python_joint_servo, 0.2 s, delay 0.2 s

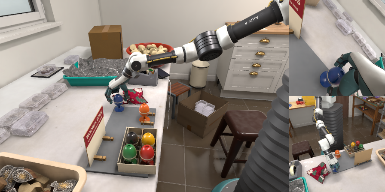R joints 26 47 43 49 -44 -11, 441 -687 70, 0 0 -100, 90 -43 0, 59, tips 15 10 124, 24 84 125, 6 83 125, -10 40 66, -22 39 59. Torso joints 396. Base. Camera 759 5 546, -49 -70 -52, -81 58 -2
arm.servo_j([0.449, 0.821, 0.751, 0.848, -0.764, -0.185])
arm.gripper.move(0.059)
arm.move_thumb(0.015, 0.010, 0.124)
arm.move_index(0.024, 0.084, 0.125)
arm.move_middle(0.006, 0.083, 0.125)
arm.move_ring(-0.010, 0.040, 0.066)
arm.move_little(-0.022, 0.039, 0.059)
torso.move(0.396)
base.move(0.000, 0.000, 0.000)

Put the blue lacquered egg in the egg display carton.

arm.servo_j([0.439, 0.824, 0.763, 0.849, -0.766, -0.177])
arm.gripper.move(0.046)
arm.move_thumb(0.015, 0.016, 0.124)
arm.move_index(0.024, 0.076, 0.125)
arm.move_middle(0.006, 0.076, 0.125)
arm.move_ring(-0.010, 0.040, 0.065)
arm.move_little(-0.021, 0.039, 0.059)
